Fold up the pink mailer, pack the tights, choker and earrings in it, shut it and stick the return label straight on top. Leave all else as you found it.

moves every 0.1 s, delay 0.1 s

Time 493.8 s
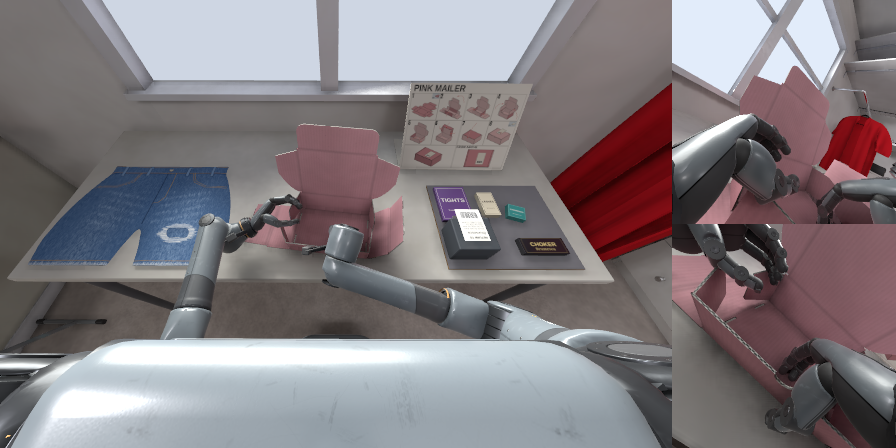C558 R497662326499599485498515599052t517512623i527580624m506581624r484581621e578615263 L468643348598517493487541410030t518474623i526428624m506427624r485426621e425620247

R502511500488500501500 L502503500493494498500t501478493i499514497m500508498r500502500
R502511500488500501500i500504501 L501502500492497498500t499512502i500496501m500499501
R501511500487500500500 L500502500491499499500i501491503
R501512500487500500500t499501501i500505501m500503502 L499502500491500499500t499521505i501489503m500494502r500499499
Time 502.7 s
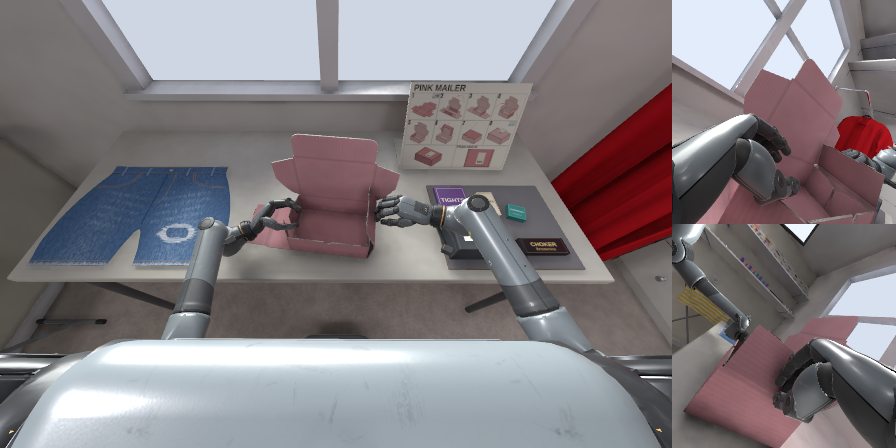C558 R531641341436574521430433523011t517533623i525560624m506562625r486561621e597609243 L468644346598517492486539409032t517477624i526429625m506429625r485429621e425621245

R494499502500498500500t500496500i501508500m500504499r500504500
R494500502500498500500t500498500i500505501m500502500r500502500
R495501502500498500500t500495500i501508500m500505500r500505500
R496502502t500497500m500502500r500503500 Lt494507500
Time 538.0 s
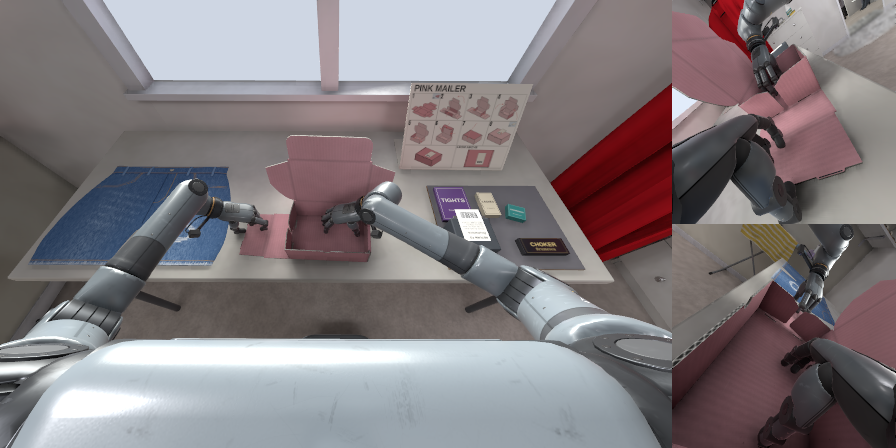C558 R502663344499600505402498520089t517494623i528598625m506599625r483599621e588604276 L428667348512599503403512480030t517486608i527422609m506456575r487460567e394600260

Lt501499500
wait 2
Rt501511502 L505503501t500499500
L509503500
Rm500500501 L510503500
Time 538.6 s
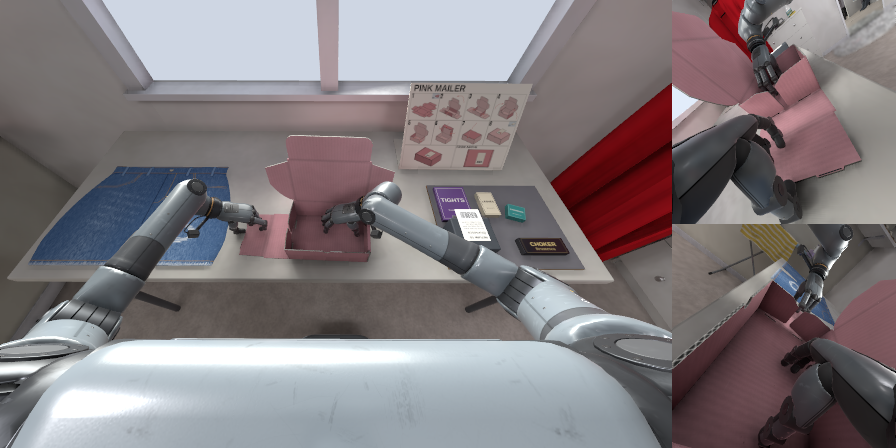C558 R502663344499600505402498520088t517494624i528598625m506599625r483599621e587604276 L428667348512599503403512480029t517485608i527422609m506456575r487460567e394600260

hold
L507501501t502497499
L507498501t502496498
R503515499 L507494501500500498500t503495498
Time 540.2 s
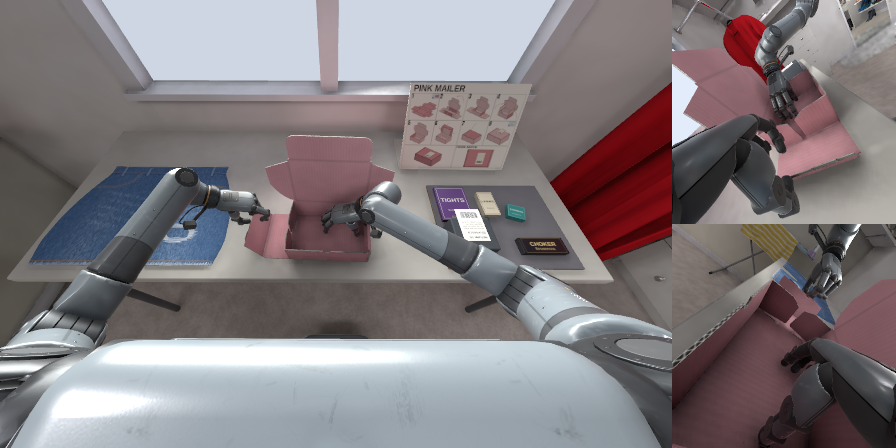C558 R502664344499600504402498520088t517494624i528599625m506599624r483599621e587604276 L437650347520598505404520480018t517479608i526432607m506456567r487459559e391599256

Rt501510502m500501502 L506502501t501498500i500499500m500500497r500499498
R502515499 L501504500t500501501i500497501m500499498r500499499
L499506500t500501500i500502501m500499500r500499501
Rt501509501 L498506501t501497499m500500503r500500503
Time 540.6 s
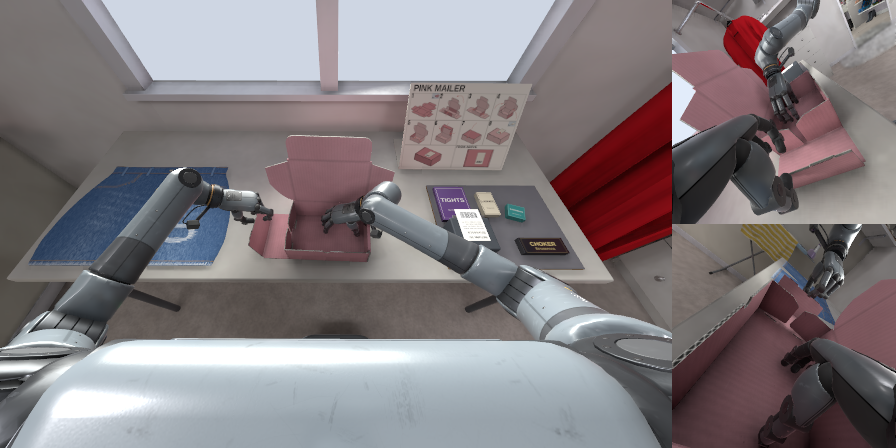C558 R502663344499600504402498520088t517495624i528599625m506599625r483599621e587604276 L439649346520598505404521480017t517477607i526431607m506456564r487458557e391599256

R501515499 L498505501m500500504r500501504
Li500502500m500501504
Rt501509502m500501501 Lt501497500i500502500m500500503r500501502
Rt501509502 L500502502t501496500i500502500r500500501
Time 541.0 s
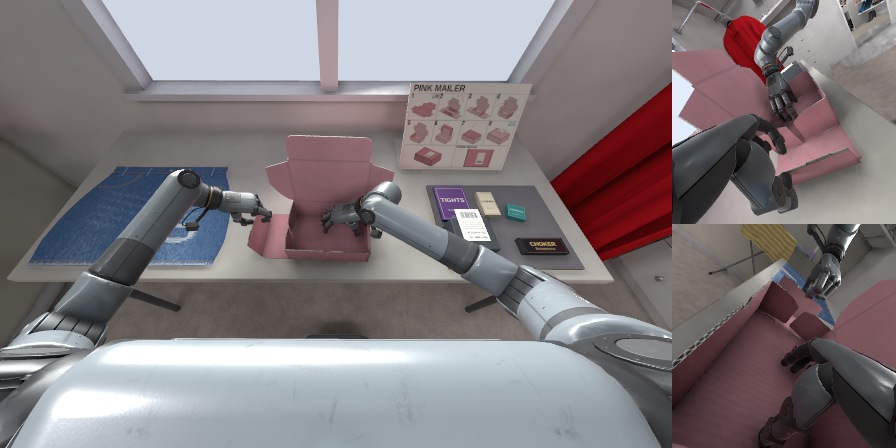C558 R502663344499600505402498520088t517494623i528599625m506599625r483599621e587604276 L438650346520598505404521480014t517475606i526434607m506456567r487459560e391599255

Lt501496500i500503500m500499500
R502515499 Lt501495500i500504500m500500499r500500499
L501502502t501495499i500504499r500500499
Rm500502501 Lt501494499i500504499
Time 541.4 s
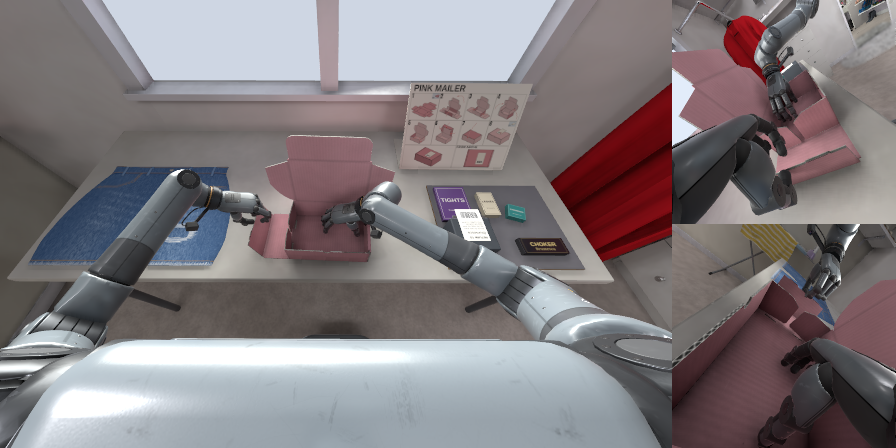C558 R502663344499600505402498520089t517494624i528599625m506599625r483599621e587604276 L438650346520598504404521480009t518472606i525438607m506456568r487459561e391599255

Lt501494499i500504499m500500499r500499499
Lt500494499i499504499
Lt500494499i500504499m500500498r500499499
Rm500502501 Lt500494499i499505499r500500499
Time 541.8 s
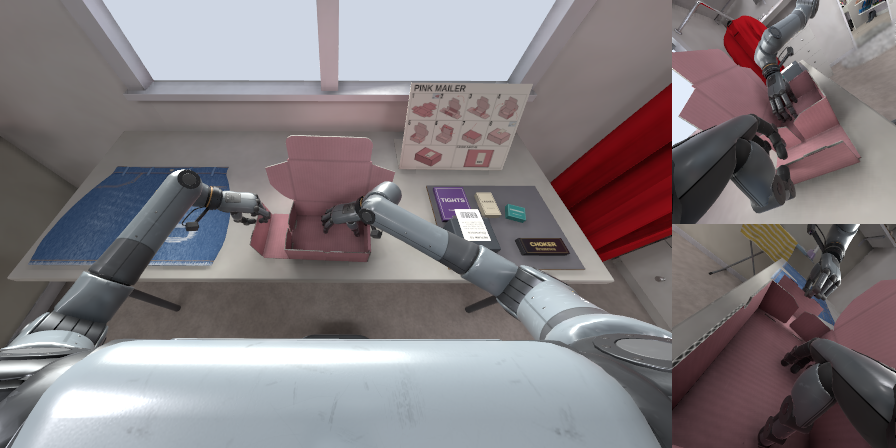C558 R502663344499600505402498520088t517494624i528599625m506599625r483599621e587604276 L438650346520598504404521480000t518466605i525443606m506456567r487458560e391599255

Lt501494499i500505499m500500498r500500498
Rm500503501 Lt501494499i500505499
Lt501494498i500505498m500499498
Lt501493497i500506497r500499499
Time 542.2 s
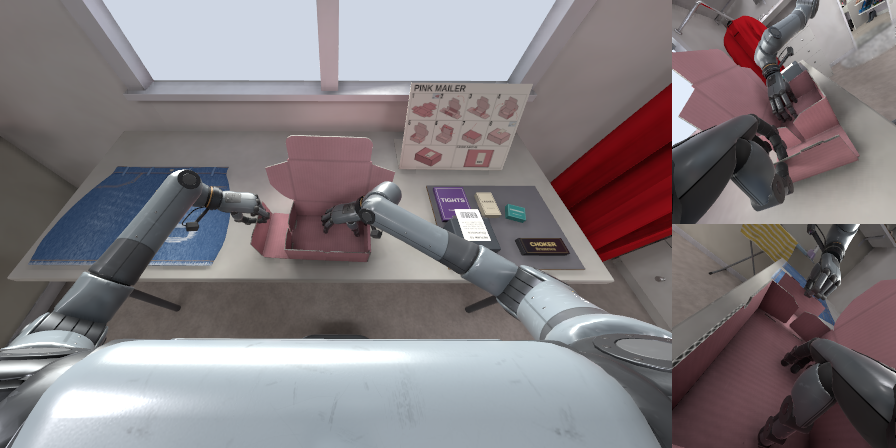C558 R502663344499600505402498520088t517494624i528599625m506599625r483599621e587604276 L438650346521598504404521480000t518462605i525447606m506456565r487458558e391599255

R502515499
Rt501508501 Lt501491497i499507497
Lr500500499
Li499508496
Lt501490495
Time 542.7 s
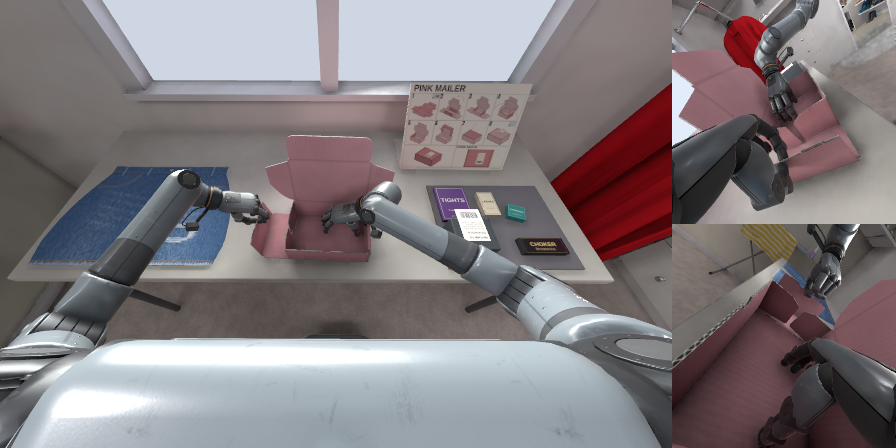C558 R502663344499600505402498520088t517494623i528599625m506599625r483599621e587604276 L438650346521598504404521480000t518462606i524447607m506455564r486457557e391599255

L503497503499500501500i499509495
L506490503499500503500
L510483502499500505500
L513479502498501506500
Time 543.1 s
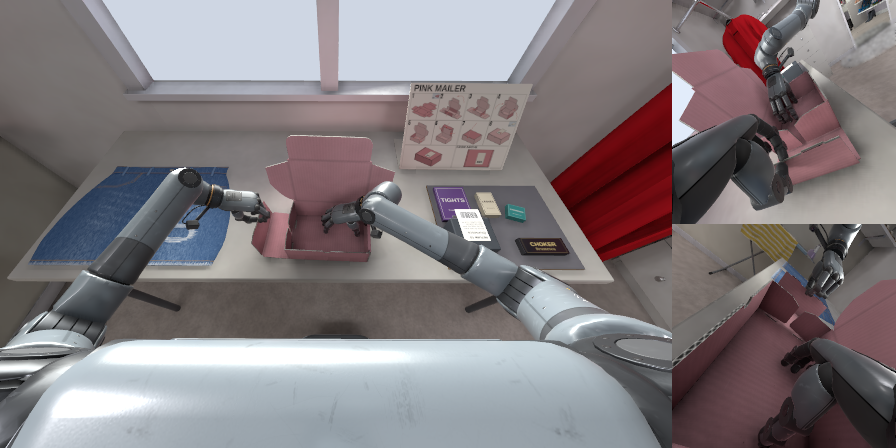C558 R502663344499600504402498520089t517494623i528599625m506599625r483599621e587604276 L439648345519598504404519480000t517462606i524448608m506455564r486457556e391599256

L517479502498502508500
L520481502498504509500
Rt502509502 L522484502498505509500
L524486502498505509500
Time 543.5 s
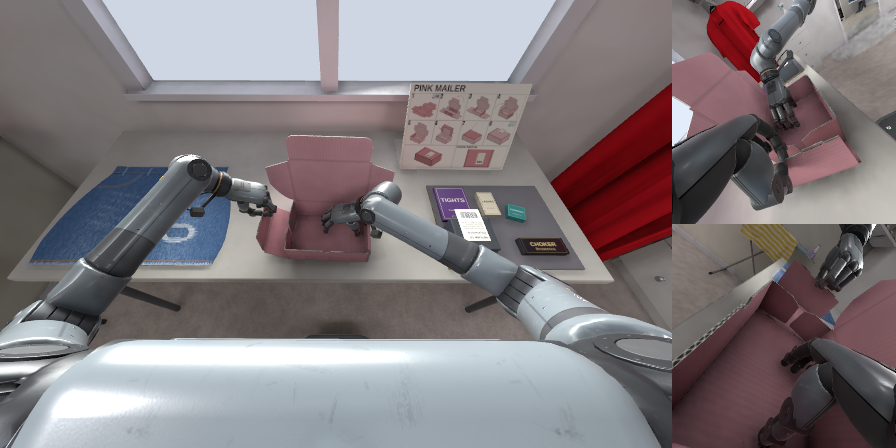C558 R502663344499600505402498520089t517494623i528599625m506599625r483599621e587604276 L446639345507600502402507483000t517462607i524448608m506455564r486457556e389595260

L526489502498504509500
L528492502498504509500
L528495502499505508500
L528497502499504508500
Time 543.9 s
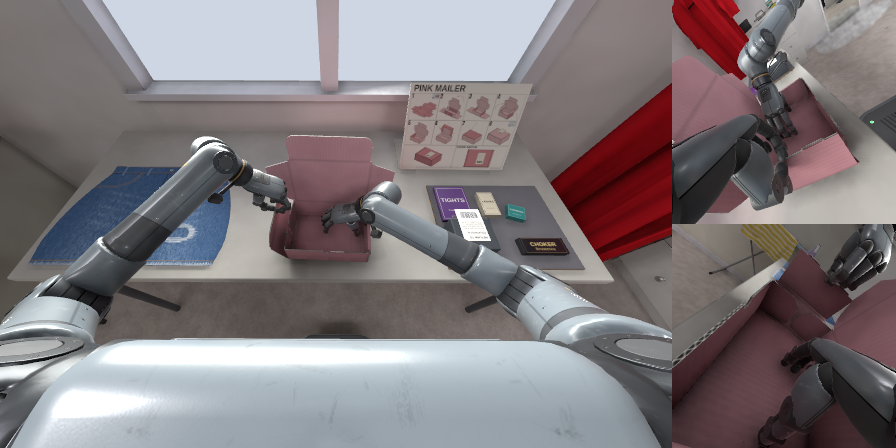C558 R502663344499600505402498520088t517494624i528599625m506599625r483599621e587604276 L457633345493600499401493489000t517462607i524448608m506455564r486457556e392594270

L529500502499503507500
L529502503499503506500
L526504503499503506500
L522504502499503505500
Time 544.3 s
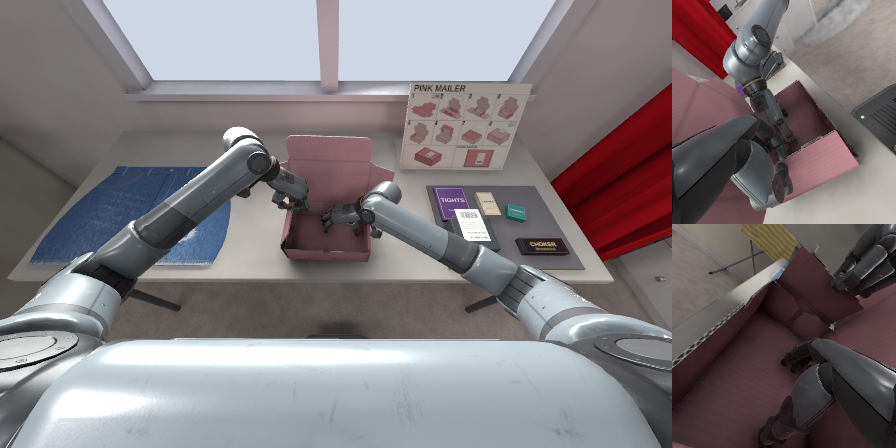C558 R502663344499600505402498520088t517494624i528599625m506599625r483599621e587604276 L468632344481598499402481494000t517462607i524447609m506455564r486457556e398594279

Rt501508502 L515502502
Lt502488494i499510492
hold
Rt500508501 L501501502499500500500t503488495i499510493
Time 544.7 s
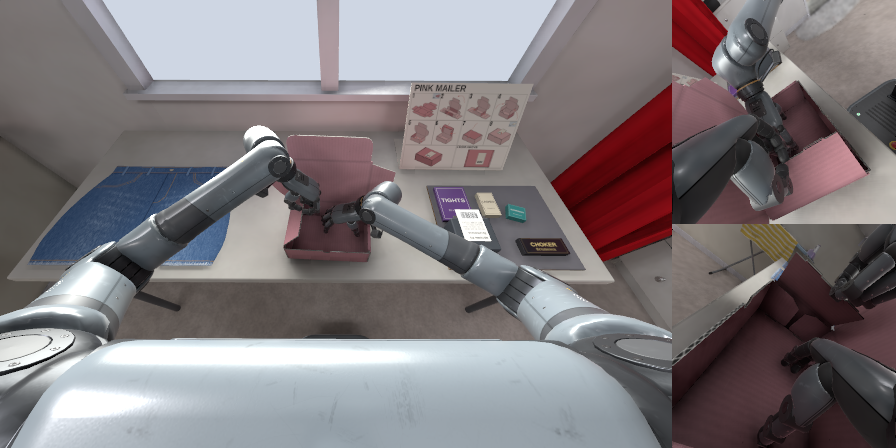C558 R502663344499600505402498520088t517494624i528599625m506599625r483599621e588604276 L474633344476597499403476496000t517462607i524448609m506455564r486457556e403594283

hold
Rt500507501
Li499512491
Rt500507501 Lt502493497i499509493
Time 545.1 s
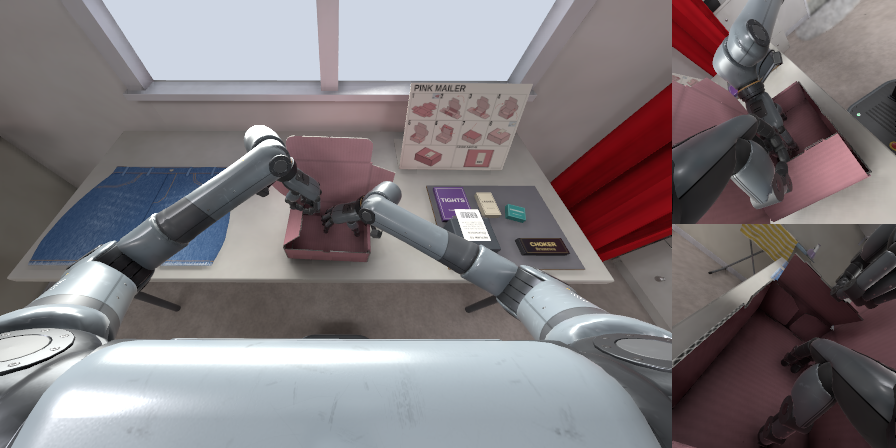C558 R502663344499600504402498520088t517494624i528599625m506599625r483599621e587604276 L474633344476597499403476496000t517460607i524447610m506455564r486457556e403594283

L497500503500500498500t501498499i500503498
L492499503500500497500t500501500i500499500
L488499503500499496500
L485500503499499496500
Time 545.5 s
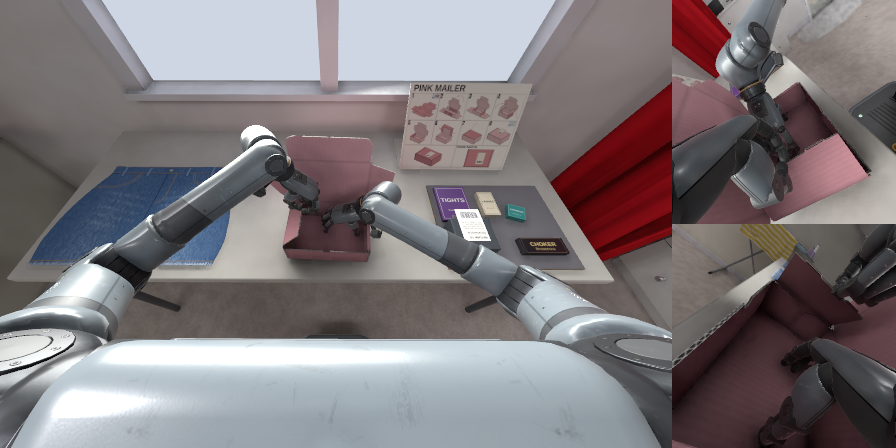C558 R502663344499600504402498520088t517495624i528599625m506600625r483599621e587604276 L473632344478598499403478496000t517461607i524447610m506455564r486457556e401594282

L483501503499498495500t500501500i500499500
L482502504500498494500t500503500i500497500
L480503503500498494500t500509501i501491500m500501503r500501503
L480503503500497494500t500505501i500497500m500501505r500501505
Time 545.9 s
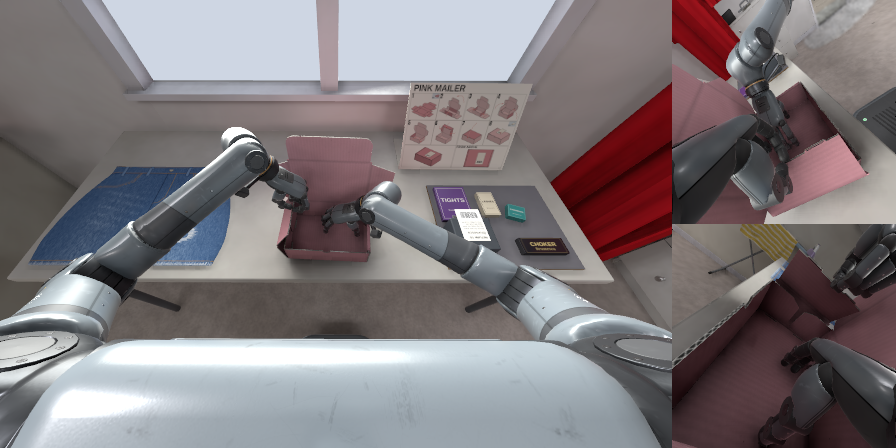C558 R502663344499600504402498520088t517494624i528599625m506600625r483599621e587604276 L466632345486599499401486493000t517462607i525445610m506455564r486457556e397594276

L481500503500497495500t500510500i500494499m500501507r500501505
L484496503500498496500i500498499m500500506r500501505
L489491503500499497500t500510501i501492500m500500505r500501505
L492487503t500503500i500496500r500501504
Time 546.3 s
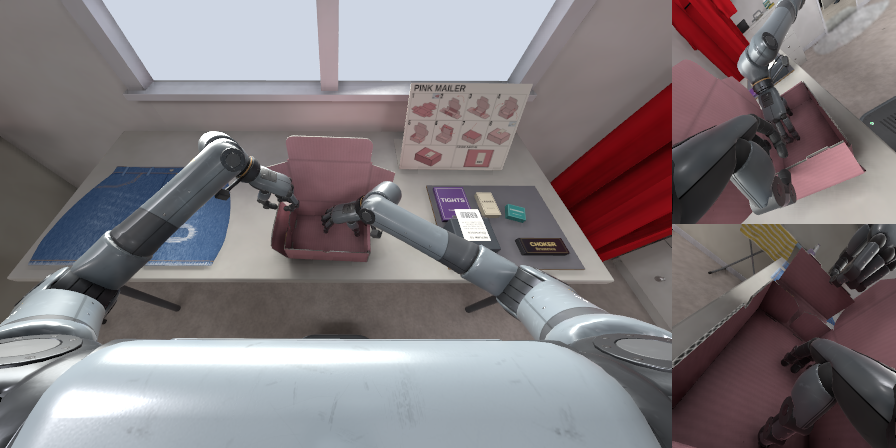C558 R502663344499600505402498520088t517494623i528599625m506599625r483599621e587604276 L459631345494600499401494489009t517473607i525438609m506456571r487459562e392593271

Rt500507501 L491484503t500505500i501492500m500500502
Rm500502500 L485484503500499498500t500501500i500496500r500500501
L467489502501496493500t500502500i500495500m500500501r500500501
Rt500508502 L451494502501494489500
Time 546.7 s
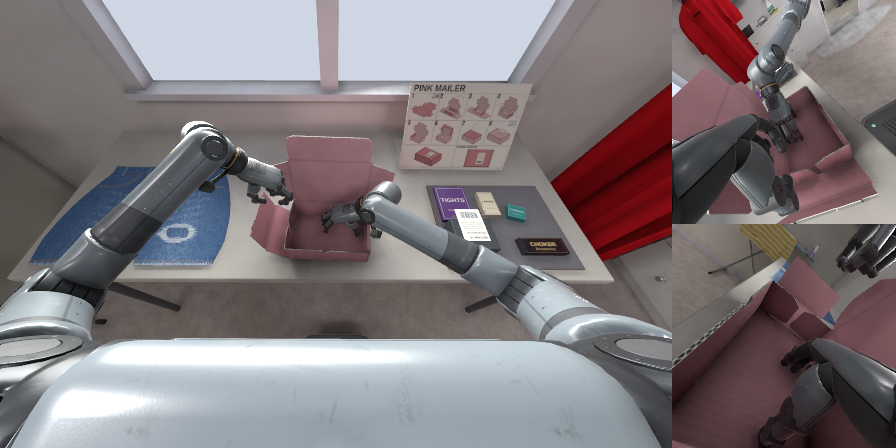C558 R502663344499600504402498520088t517494623i528599625m506600624r483599621e587604276 L454624345497600500401497489019t517479608i526431609m506456574r487460566e389591269

Rm500501501 L450497502501494489500
L459499503501495491500i500499500
L477501503500497495500
Ri500501500 L493502503500499498500
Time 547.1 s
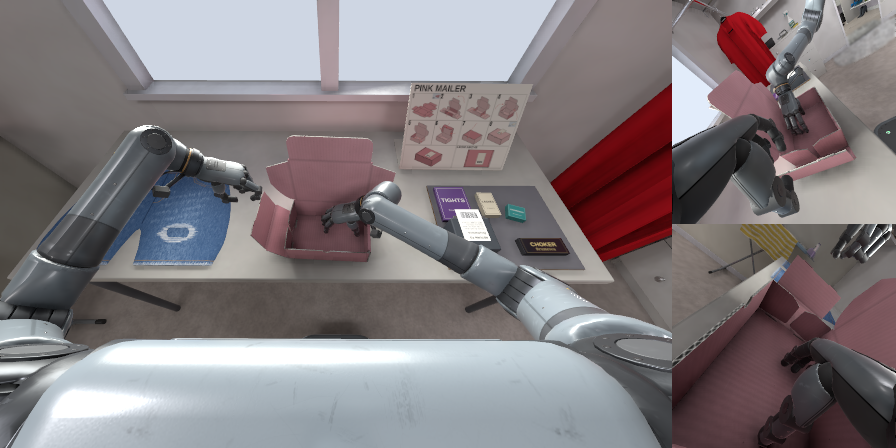C558 R502664344499600504402499520088t517494624i528598625m506599624r483599621e588604276 L435622345512599503403513480020t517479608i526428609m506456575r487460567e384589258

hold
hold
Rm500501502
Lt500503503i500496505m500500504r500500501
Rt500507501 L500501502t500511512i501486514m500497521r500501513
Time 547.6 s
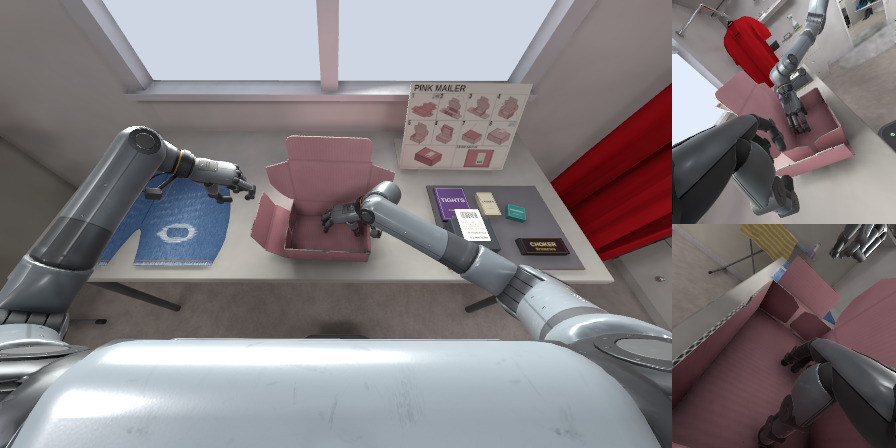C558 R502664344499600504402499520088t517495624i528599625m506599624r483599621e587604276 L433622345514599503403514480021t517479608i526428609m506456575r487460567e384590257

Lt500523515i502474514m500476541r500487540
Lt500527510i502473507m500445543r497456552
Lt500522503m500448527r495440538
Rt499507501 Lm500463508r496452514
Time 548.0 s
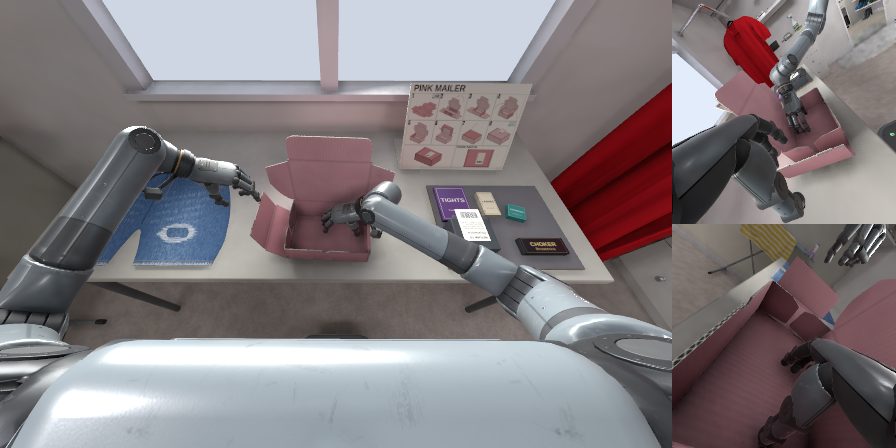C558 R502663344499600505402498520089t517494624i528599625m506599625r483599621e587604276 L433622345514599503403514480067t517501623i528401624m506433617r487447608e384589257

Lt500505499i500498500m500483500r498473500
Lr499487498
Lm500496499
Lt500499501i500502501m500500499r500499499
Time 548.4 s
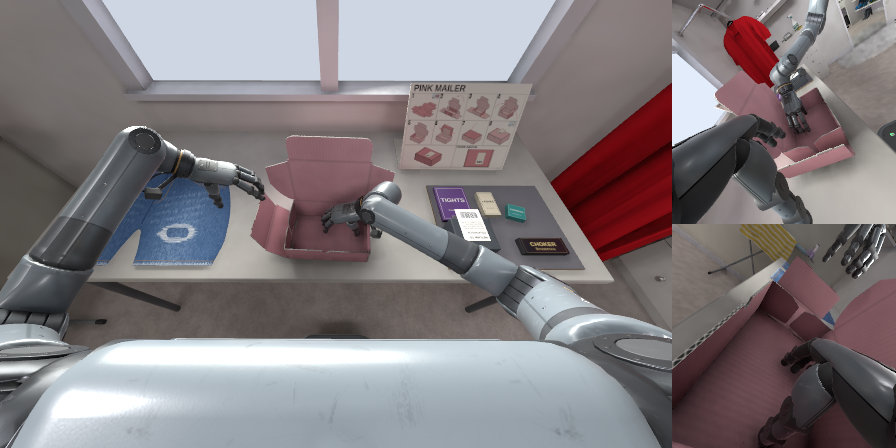C558 R502663344499600505402498520089t517494623i528599625m506599625r483599621e587604276 L433622345514599503403514480096t516513622i529394623m506394625r482396622e384589257

L498502501500499500500
L497503500t500497501i500503501m500503500r500503500
L496503499499498499500t500493502r500503500
R502515498m500502501 L495503499t500497501i500500501m500501500
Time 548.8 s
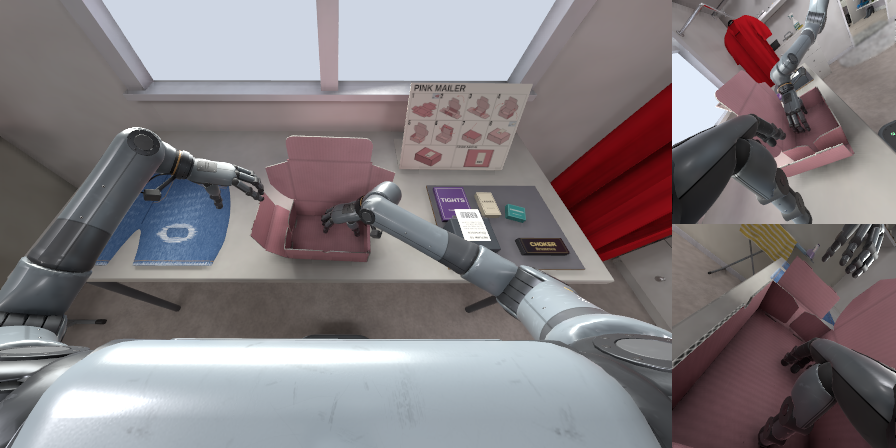C558 R502663344499600505402498520089t517494623i528599625m506599625r483599621e587604276 L432622345514599503403514479096t517511622i529396624m506395624r482395621e384589256

L495503499500499499500t500498500i500502500r500504500
L495502499500498499500t500492502i500505501m500504500r501506500
L495502499500498499500t500496500i500503500r500503500
Rt500507501 L495503500500498499500t500496500i500504500m500505500r500505500
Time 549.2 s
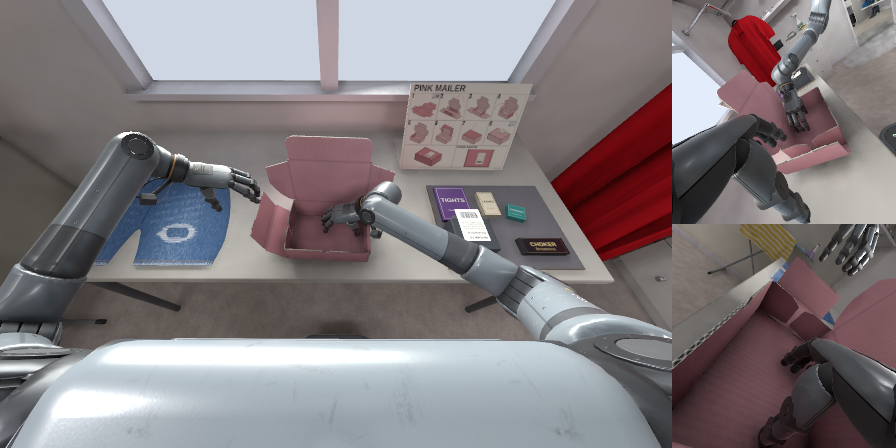C558 R502663344499600505402498521089t517494623i528599625m506599625r483599621e587604276 L430622343516599504404516476091t517506624i528400625m506397624r483400621e383590253

L495504499500498499500m500505500
L495503499500499498500t500498499i500504499m500505500r500505500
L496503499500499498500t500497500i500504500m500505500r500504500
L496504499500498499500t500496500i500504500m500505500r500505500
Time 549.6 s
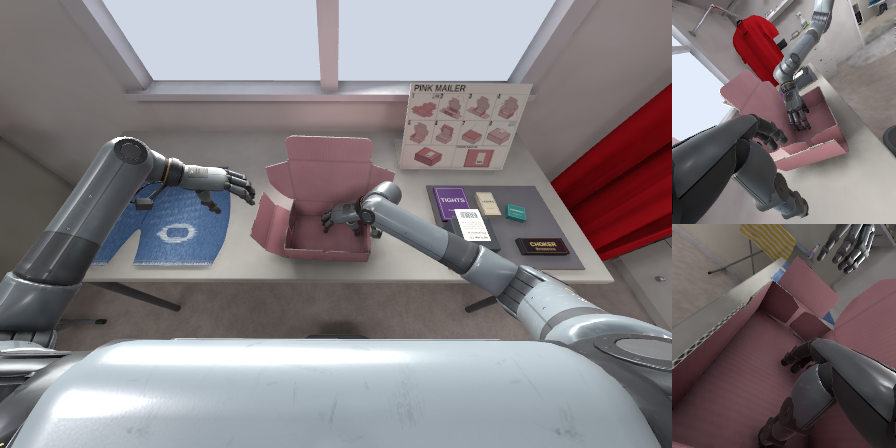C558 R502663344499600505402498521089t517494623i528599625m506599625r483599621e587604276 L428623342517598505405518474080t517501624i528405625m506404624r483405621e383590250

Rt500508502 L495504500500498499500t500496500i500504500m500505500
Rm500501500 L495505500500498499500t500496500i500505500m500505500r500505500
Rt500509502 L496507499500498499500t500496500i500505500m500505500
L497508499500498498500t500496500i500505500m500505500r500505500
